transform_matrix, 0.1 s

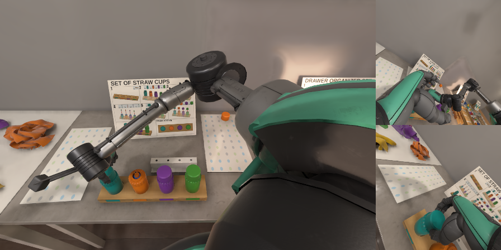R 446 -49 139, 0 0 -100, 97 -24 0, 43, tips 15 18 124, 24 76 125, 6 76 125, -10 40 61, -21 40 55. L 455 161 378, -60 -80 -6, -80 60 2, 82, tips 15 2 124, 21 -95 125, 4 -95 125, -12 -96 122, -27 -93 108. Base. Head -44 42. Camera 67 -58 612, 52 -52 -68, -70 -72 1
right matrix: 0.241 0.971 0.004 0.446 0.971 -0.241 -0.002 -0.049 -0.001 0.005 -1.000 0.139; gripper: 0.043; thumb: 0.015 0.018 0.124; index: 0.024 0.076 0.125; middle: 0.006 0.076 0.125; ring: -0.010 0.040 0.061; little: -0.021 0.040 0.055
left matrix: -0.020 -0.803 -0.595 0.455 -0.057 0.595 -0.802 0.161 0.998 0.017 -0.058 0.378; gripper: 0.082; thumb: 0.015 0.002 0.124; index: 0.021 -0.095 0.125; middle: 0.004 -0.095 0.125; ring: -0.012 -0.096 0.122; little: -0.027 -0.093 0.108
base: 0.000 0.000 0.000
head: -0.773 0.741

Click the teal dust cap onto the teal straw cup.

right matrix: 0.241 0.971 0.004 0.446 0.971 -0.241 -0.002 -0.050 -0.001 0.004 -1.000 0.145; gripper: 0.028; thumb: 0.016 0.027 0.123; index: 0.023 0.072 0.124; middle: 0.006 0.072 0.124; ring: -0.010 0.040 0.059; little: -0.021 0.040 0.054
left matrix: -0.020 -0.803 -0.595 0.455 -0.057 0.595 -0.802 0.162 0.998 0.017 -0.058 0.377; middle: 0.004 -0.096 0.125; ring: -0.012 -0.095 0.122; little: -0.028 -0.097 0.106
head: -0.771 0.741
